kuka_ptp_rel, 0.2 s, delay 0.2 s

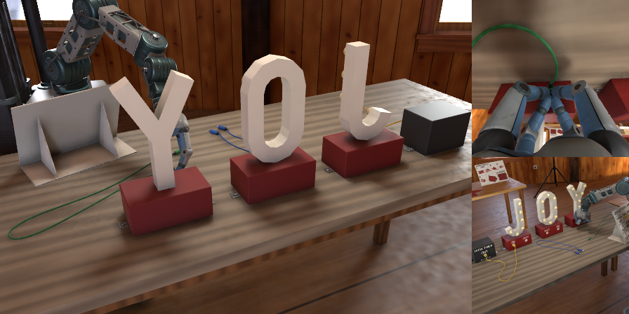R joints 78 -33 39 86 23 27 -24, 403 -638 61, 5 -55 -84, 79 -50 37, 5, tips 0 -14 155, 16 0 156, 0 10 157, -8 0 157. Torso joints 535. Base. Camera 412 -1600 599, 13 87 -47, 99 -17 -3

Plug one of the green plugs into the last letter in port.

PTP_REL {A1 -0.14, A2 0.26, A3 0.24, A4 -0.53, A5 -0.01, A6 0.23, A7 -0.20}
GRIP(0.0)
